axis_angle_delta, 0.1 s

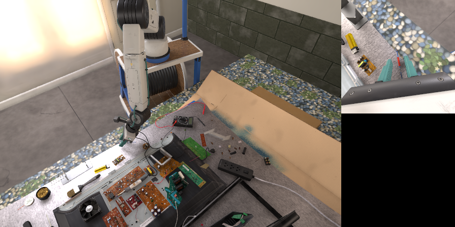R 660 -432 21, -19 -53 -82, -94 34 0, 32. Camera 1389 -451 930, -63 27 -73, 44 90 -5

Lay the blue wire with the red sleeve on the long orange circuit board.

position: -0.1 -0.2 -0.5; rotation: -0.35 -0.78 0.51 0.1
